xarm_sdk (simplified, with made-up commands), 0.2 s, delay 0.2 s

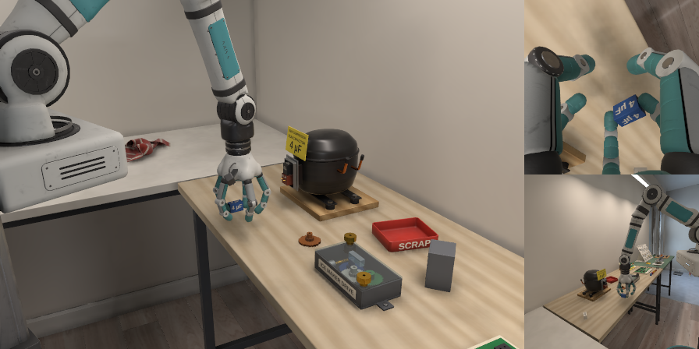R 506 0 50, 0 0 -100, 32 95 0, 67, tips 0 -41 147, 38 -12 147, 25 33 147, -25 33 147, -38 -13 147. Base. Camera -208 -804 550, 65 67 -36, 71 -71 -3
arm.set_servo_cartesian([506.2, -0.1, 49.8, -179.8, 0.0, 161.4])
arm.set_gripper_position(358)
arm.move_thumb(0.0, -41.5, 146.6)
arm.move_index(37.8, -12.5, 146.6)
arm.move_middle(24.8, 32.9, 146.8)
arm.move_ring(-25.0, 32.8, 146.9)
arm.move_little(-37.9, -12.5, 146.5)
base.move(0.0, 0.0, 0.0)

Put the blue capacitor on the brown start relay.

arm.set_servo_cartesian([506.7, -0.2, 61.9, -179.8, -0.1, 161.4])
arm.set_gripper_position(350)
arm.move_thumb(0.0, -41.1, 146.7)
arm.move_index(37.6, -12.5, 146.6)
arm.move_middle(23.4, 32.4, 146.6)
arm.move_ring(-23.6, 32.3, 146.8)
arm.move_little(-37.5, -12.5, 146.4)
base.move(0.1, -0.1, 0.0)
